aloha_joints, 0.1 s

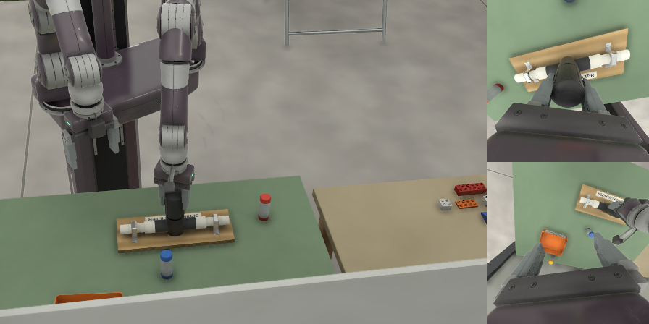R joints 12 3 10 112 0 55 -12, 377 -256 373, 0 0 -100, 0 100 0, 94. L joints -36 38 28 89 -1 25 167, 387 -46 122, 0 1 -100, -76 -64 0, 50. Torso joints 816. Base. Camera 1490 -720 1353, -59 48 -64, 59 80 6
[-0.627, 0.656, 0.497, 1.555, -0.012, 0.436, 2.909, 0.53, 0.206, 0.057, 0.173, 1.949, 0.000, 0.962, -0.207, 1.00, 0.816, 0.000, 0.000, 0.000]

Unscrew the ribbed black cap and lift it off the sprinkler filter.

[-0.627, 0.650, 0.497, 1.560, -0.005, 0.437, 2.901, 0.43, 0.206, 0.054, 0.174, 1.953, 0.000, 0.960, -0.207, 1.00, 0.817, 0.000, 0.000, 0.000]
